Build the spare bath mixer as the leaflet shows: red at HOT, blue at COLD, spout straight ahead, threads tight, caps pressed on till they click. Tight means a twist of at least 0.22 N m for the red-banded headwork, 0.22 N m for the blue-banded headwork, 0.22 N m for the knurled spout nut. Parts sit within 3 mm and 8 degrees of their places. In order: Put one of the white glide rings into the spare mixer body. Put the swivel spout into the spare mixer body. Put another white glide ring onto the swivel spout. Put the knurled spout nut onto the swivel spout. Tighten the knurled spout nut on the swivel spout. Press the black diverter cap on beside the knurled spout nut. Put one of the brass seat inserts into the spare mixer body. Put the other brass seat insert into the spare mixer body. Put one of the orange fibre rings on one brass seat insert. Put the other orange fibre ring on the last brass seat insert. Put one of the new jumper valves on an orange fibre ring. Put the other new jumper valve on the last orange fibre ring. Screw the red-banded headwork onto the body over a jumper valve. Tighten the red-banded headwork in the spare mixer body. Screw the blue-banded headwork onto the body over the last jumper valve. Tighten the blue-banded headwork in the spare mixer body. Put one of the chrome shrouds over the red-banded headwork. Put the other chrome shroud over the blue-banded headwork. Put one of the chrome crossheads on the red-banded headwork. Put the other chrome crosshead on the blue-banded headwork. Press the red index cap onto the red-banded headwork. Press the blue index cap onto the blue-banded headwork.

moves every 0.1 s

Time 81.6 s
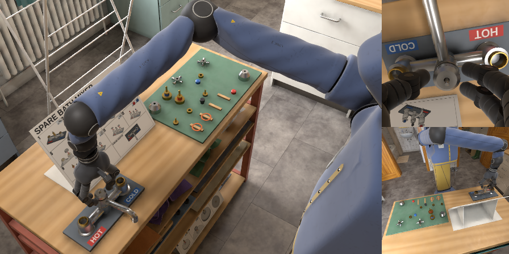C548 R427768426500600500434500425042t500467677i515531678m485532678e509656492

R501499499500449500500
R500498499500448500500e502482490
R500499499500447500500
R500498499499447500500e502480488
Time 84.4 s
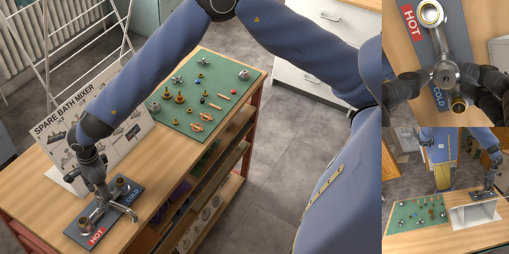C548 R427768425500600500441500581040t500468677i515531678m485531678e518614453

Rt500505500i500495500m500495500e496507511
R501499500500502500500t500505500i500495500m500495500
R501499500500503500500t500499500i500495500m500495500e496510512
R500499499500504500500t500499500i500500499m500495500e496511513
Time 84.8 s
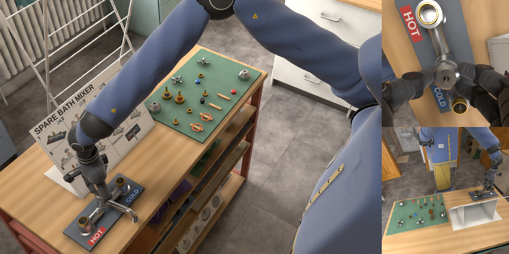C548 R427768425500600500444500583031t500472677i515526679m485525678e517615457

R500499499500510500500t500502499i500499499m500499499e495511513
R501499499500519500500t500514496i500491497m500493497
R501499499500535500500t500524492i500483495m500486495
R500499499501549500500t500524491i500483495m500485495
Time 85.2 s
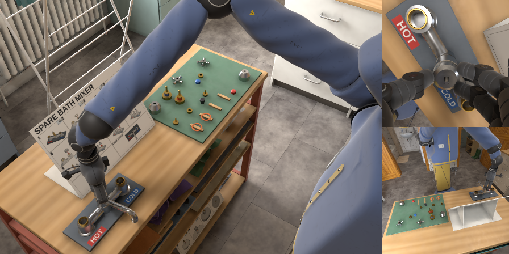C548 R427768425500600500469500595027t500474676i515524678m485523677e516619464

R500499500501556500500t500525490i500481494m500483494
R500498500500557500500t500527488i500479493m500481493e493522521
R500498500500557500500t500528488i500478492m500480493
R500499500501557500500i500479492m500481493
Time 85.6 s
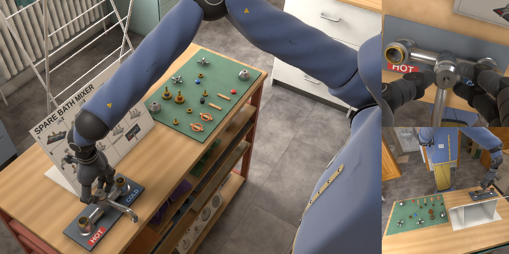C548 R427768425500600500549500587026t500474676i515523678m485522677e514627473

R500499500501557500500
R500498500500556500500
R501499501500556500500
R501499501500555500500e494524513
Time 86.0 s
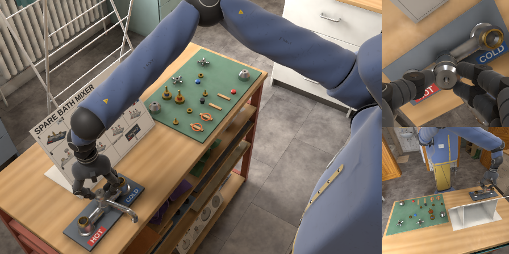C548 R426768425500600500597500523026t500474676i515523677m485522677e512637483

R501499501501555500500
R501499500501554500500
R502499500500553500500
R502499500500552500500e496522510
